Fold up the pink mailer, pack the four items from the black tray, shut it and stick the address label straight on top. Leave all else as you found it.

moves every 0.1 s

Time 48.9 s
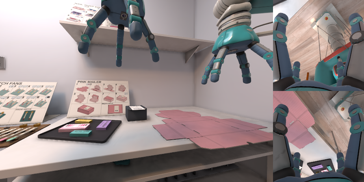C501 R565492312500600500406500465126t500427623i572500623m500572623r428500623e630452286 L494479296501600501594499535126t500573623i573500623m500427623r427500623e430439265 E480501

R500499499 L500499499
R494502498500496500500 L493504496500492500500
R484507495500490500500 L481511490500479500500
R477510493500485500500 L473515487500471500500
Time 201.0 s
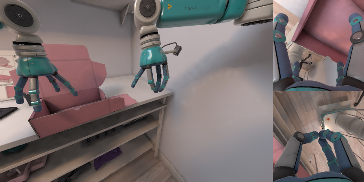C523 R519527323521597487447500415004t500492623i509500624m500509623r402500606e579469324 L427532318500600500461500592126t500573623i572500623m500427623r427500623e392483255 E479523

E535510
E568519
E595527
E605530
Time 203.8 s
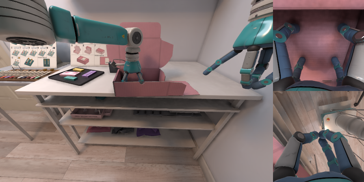C532 R568523299510597478409500458004t500492623i509500624m500509623r402500606e619466267 L495555357501600501426500568091t500553623i552500623m500449623r449500623e442492309 E512532

Lr497500500
Li502500500m500498500r496500500
Lm500497500
L500506499r495500500
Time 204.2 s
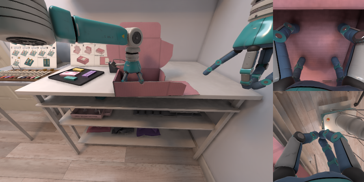C532 R568523299510597478409500458004t500492623i509500624m500509623r402500606e619466267 L495555357501600501426500568091t500553623i552500623m500448623r450500623e442492308 E512532

L500508499
L499510499i502500500m500497500
Lr493500499
L499510498i502500501m500497500r493500500
Lm500496500r492500500
hold
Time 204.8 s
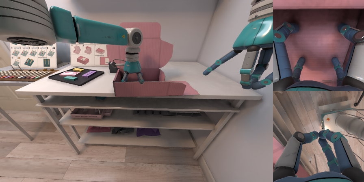C532 R568523299510597478409500458004t500492623i509500624m500509623r402500606e619466267 L495555357501600500427500568091t500553623i552500623m500448623r448500623e442492309 E512532

Lr493500500
Lm500496501
L497510496500502501500i503500501r492500500
L496511495500503501500
L494511493500504501500m500495500r496500500
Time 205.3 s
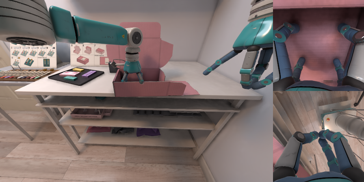C532 R568523299510597478409500458004t500492623i509500624m500509623r402500606e619466267 L495555357501600500428501570092t500553623i551500623m500448623r442500623e442492308 E512532

L492511492500504501500r499500500
L491511492500505501500r502500500
L492511493501505501500i509500502m500498501r504500501
L492512495i512500501r506500501
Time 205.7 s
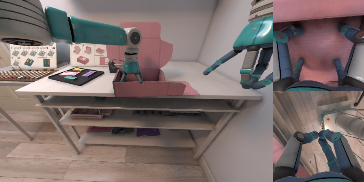C532 R568523299510597478409500458004t500492623i509500624m500509623r402500606e619466267 L494555355500600500432500574096t500553623i544500623m500443623r441500623e439492309 E512532

L493512496500501500500i515500501m500500501r507500501
Li517500501m500502501r507500501
Li519500500r508500501
Li520500500m500504500r509500501
Li521500499m500505500r509500501
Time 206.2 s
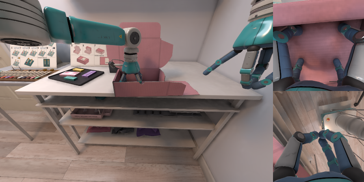C532 R568523299510597478409500458004t500492623i509500624m500509623r402500606e619466267 L494555354501600500433501574097t500553623i546500623m500443623r443500623e438492309 E512532

L495511497i522500499r510500501
L495505497i522500499m500505500
L494498497i521500498m500505500r510500501
L495497498i507500499
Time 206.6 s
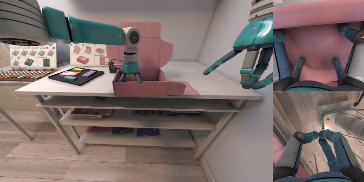C532 R568523299510597478409500458004t500492623i509500624m500509623r402500606e619466266 L493555354500600500433500574092t500553623i566500623m500448623r446500623e437492309 E512532

Li490500500m500501500r509500500
Li486500501m500499500r501500500
L500498499m500498500r497500500
L501497498r494500500
